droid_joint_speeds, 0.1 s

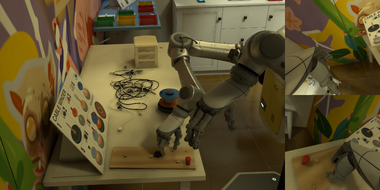R joints 96 31 -91 119 51 -65 90, 549 126 34, 0 0 -100, 86 51 0, 25, tips 14 22 134, 16 79 136, 7 47 80, -11 44 71. L joints 110 103 -67 99 -90 99 -137, 477 452 367, 1 0 -100, -91 -42 0, 104, tips 9 10 133, 25 -112 135, 6 -113 135, -11 -113 131. Torso joints 481. Base. Camera 636 1067 838, 1 -86 -50, -100 1 -3

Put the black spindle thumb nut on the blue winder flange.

[-0.03, 0.01, -0.02, 0.02, -0.05, 0.00, 0.01, 0.89, 0.004, 0.035, 0.000, 0.000, -0.031, 0.000, 0.000, 0.000, 0.000, 0.000, 0.000, 0.000, 0.00, 0.00, 0.00, 0.00, 0.00, 0.00, 0.00, 0.00, 0.000, 0.000, 0.000, 0.000, 0.000, 0.000, 0.000, 0.000, 0.000, 0.000, 0.000, 0.000, 0.000, 0.000, 0.000, 0.00]
